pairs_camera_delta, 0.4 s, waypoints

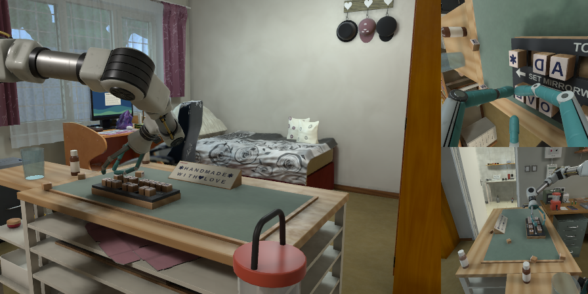R -377 83 1307, -65 61 46, 20 72 -67, 26, tips 0 -7 199, 6 3 200, -39 22 200. Base. Camera 398, 0 -99 -17

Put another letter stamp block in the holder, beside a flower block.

position x=-63 y=-19 z=+61 rotation rx=-41.0 ry=+24.2 rz=+15.7 grip=-1 thumb thumb_x=+0 thumb_y=+1 thumb_z=+1 index index_x=+0 index_y=-1 index_z=+0 middle middle_x=+0 middle_y=+0 middle_z=+0 | base forward=+0 left=+0 turn_left=+0.0
